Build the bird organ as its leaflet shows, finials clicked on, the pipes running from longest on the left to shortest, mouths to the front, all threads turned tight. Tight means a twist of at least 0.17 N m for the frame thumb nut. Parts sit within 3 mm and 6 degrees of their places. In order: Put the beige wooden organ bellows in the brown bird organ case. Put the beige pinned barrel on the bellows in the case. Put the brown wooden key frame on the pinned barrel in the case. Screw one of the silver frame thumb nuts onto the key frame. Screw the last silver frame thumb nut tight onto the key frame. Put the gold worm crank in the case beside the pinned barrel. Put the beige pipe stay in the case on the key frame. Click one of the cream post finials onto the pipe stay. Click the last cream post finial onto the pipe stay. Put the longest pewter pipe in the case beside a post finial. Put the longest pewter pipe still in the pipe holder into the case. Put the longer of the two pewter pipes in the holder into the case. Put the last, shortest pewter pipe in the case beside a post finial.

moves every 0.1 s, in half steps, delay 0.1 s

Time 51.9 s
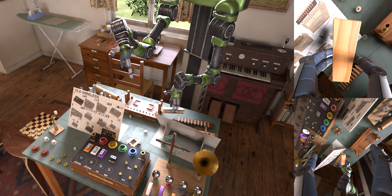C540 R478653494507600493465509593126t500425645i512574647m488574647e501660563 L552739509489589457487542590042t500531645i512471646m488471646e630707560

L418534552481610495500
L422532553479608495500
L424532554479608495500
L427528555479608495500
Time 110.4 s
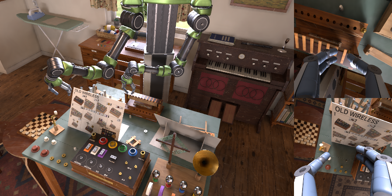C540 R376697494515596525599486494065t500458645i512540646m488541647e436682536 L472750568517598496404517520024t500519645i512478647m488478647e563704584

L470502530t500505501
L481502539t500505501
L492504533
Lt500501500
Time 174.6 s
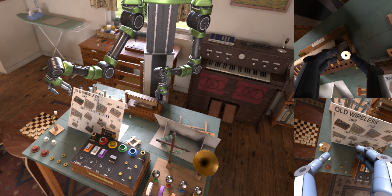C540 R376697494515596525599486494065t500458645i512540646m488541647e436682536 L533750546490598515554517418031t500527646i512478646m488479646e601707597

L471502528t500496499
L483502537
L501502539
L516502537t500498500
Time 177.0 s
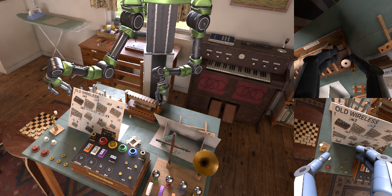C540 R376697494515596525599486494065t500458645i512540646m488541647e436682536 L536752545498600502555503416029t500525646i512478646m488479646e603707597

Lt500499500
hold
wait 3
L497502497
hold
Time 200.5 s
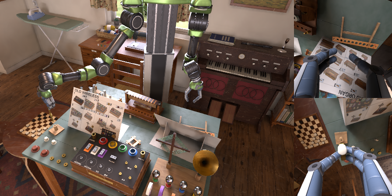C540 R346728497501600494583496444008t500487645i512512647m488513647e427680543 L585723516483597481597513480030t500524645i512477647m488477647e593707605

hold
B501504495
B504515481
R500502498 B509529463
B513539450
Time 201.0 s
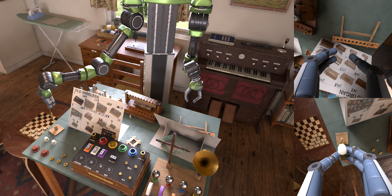C540 R345729500502600494582495443008t500487645i512512647m488513647e428680545 L585723514483597481597512478030t500524645i512477647m488477647e595707603

B514541448
B512535456
B507521473
B501508488
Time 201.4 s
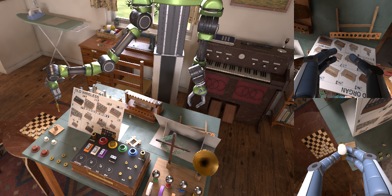C540 R350728523500600494573496432008t500487645i512512647m488513647e437680555 L589723502480597484592513464030t500524645i512477647m488477647e610707590

Rt500515493i500484493m500486494 B494502490
L488496509499500498500 B487506478
B481512464
B476519453
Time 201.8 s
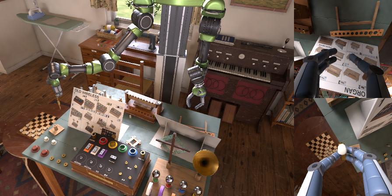C540 R347730533501600495569496428008t500487645i512512647m488513646e438680562 L585723501480597485591512460030t500524645i512477647m488477647e613707588

B471524443
B468528434
B466531427
R478520489500500498500 B465531424
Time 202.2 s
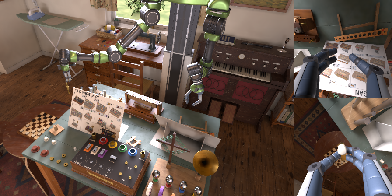C540 R354726580498600494557496418008t500487645i512512647m488513646e444680591 L583723510477597488583513446030t500524645i512477647m488477647e620707588

L485508478 B464530423
B465529424
B465529427
B467528431
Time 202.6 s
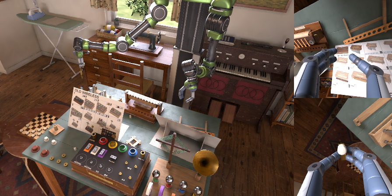C540 R366729638498600494537495407008t500487645i512512647m488513646e458678627 L573723518476597493569512428030t500524645i512477647m488477647e628707583

B470525438
B474520448
B479515459
R487508495 B486510471
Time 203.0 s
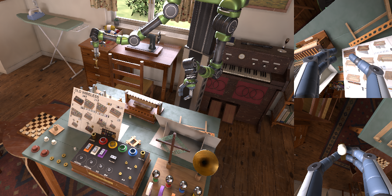C540 R391728683496600495519495402008t500487645i512512647m488513646e478678655 L573722526475597498554512417030t500524645i512477647m488477647e636707580

B493505483
hold
hold
hold
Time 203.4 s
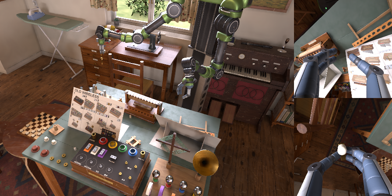C540 R399728696496600495513495401008t500487645i512512647m488513646e484677664 L570723529475597500549512414030t500524645i512477647m488477647e638707579

hold
hold
hold
hold
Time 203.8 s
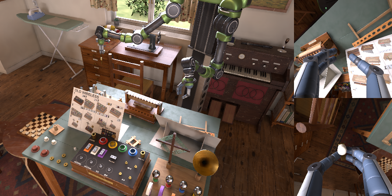C540 R398728696496600495513495401008t500487645i512512647m488513646e484678664 L570723529475597499549512414030t500524645i512477647m488477647e638707579

hold
hold
hold
hold
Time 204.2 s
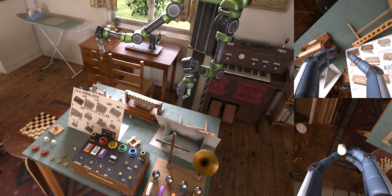C540 R398728696496600495513495401008t500487645i512512647m488513646e484678663 L570723529475597500549512414030t500524645i512477647m488477647e638707579

hold
R519502472500494500500 L501502496
R540504442500486500500
R565504408500478498500
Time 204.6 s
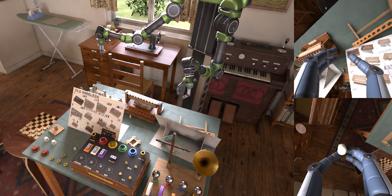C540 R400728694497600495515495401008t500487645i512512647m488513646e485679663 L571723529475597499549512414030t500524645i512477647m488477647e638707579

R578502389500472498500
R589498377500470498500
R592498374500468498500
R593496374500468498500
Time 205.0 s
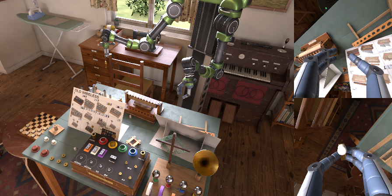C540 R414728675498600495530496405008t500487645i512512647m488513646e499691656 L571722529475597499549512414030t500524645i512477647m488477647e638707579

R591496376500468498500
R591494376500470498500
R592494374500470498500
R592494374501470496500
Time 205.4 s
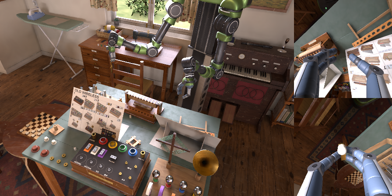C540 R430727654499600495548497412008t500487645i512512647m488513646e514700649 L571722529475597499549512414030t500524645i512477647m488477647e638707579

R592494372501468496500
R592496374501468496500
R592498374499468498500
R592500374499468498500
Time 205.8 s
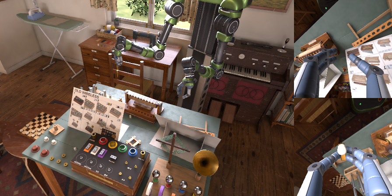C540 R449725630501600497565497424008t500487645i512512647m488513646e529705644 L571722529475597500549512414030t500524645i512477647m488477647e638707579

R592502374499470498500
R590504373500470498500
R590510373500470498500
R588520373500468498500
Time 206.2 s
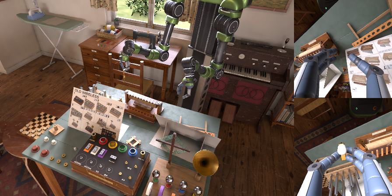C540 R463725612502600497576497435008t500487645i512512647m488513646e536706643 L571722529475597499549512414030t500524645i512477647m488477647e638707579

R587534377500468498500
R574552396500472498500
R556566421500476498500
R530566450499484498500t500515494m500485494
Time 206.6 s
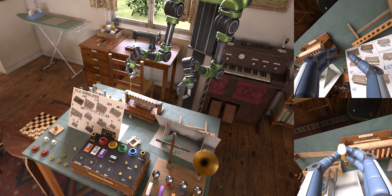C540 R478730593503600499586497450008t500487645i512512647m488513646e541706641 L571722529475597500549512414030t500524645i512477647m488477647e638707579

R512554474499490498500
R501536488
hold
L497504497
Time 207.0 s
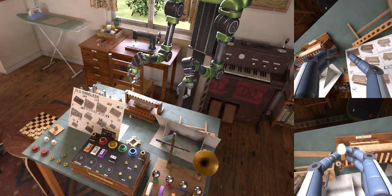C540 R481738589504600498589496455008t500486645i512511647m488512646e543707642 L571722529475597500549512414030t500524645i512477647m488477647e638707579

R499504498
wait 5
R497504497
hold
R497504495
hold
R497504495
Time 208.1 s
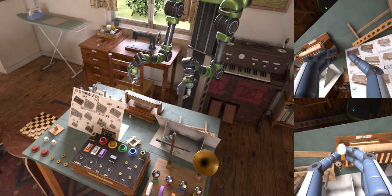C540 R481739588504600498589496455008t500486645i512511647m488512646e543707642 L571722528475597500549512414030t500524645i512477647m488477647e638707579

hold
hold
R497506497500506500500
R497508495500512500500
R497508495500514500500
